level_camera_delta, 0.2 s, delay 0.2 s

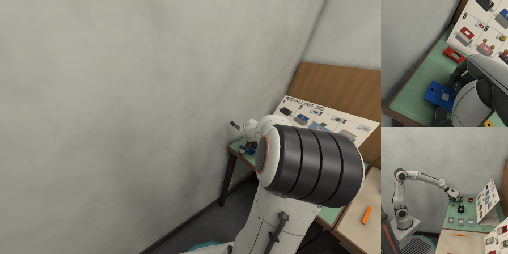R 356 591 611, -8 98 15, 85 -2 53, 29, tips 23 31 154, 23 102 157, 9 62 105, -14 57 94, -30 55 85. Base. Camera 589, 0 56 83, 100 0 0

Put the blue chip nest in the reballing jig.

R499499500500500500496t500504501i500498500m500500500r500500500l500500500 B500500500
